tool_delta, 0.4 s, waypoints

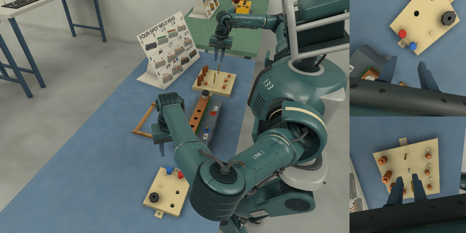R 230 607 1112, 1 100 1, 94 0 -33, 20. L -18 621 505, 1 100 0, -97 1 -23, 46. Base. Camera 736, 0 68 74, 100 1 0

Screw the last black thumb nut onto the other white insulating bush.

R500500500500500500500 L604577520499501477500 B500500500
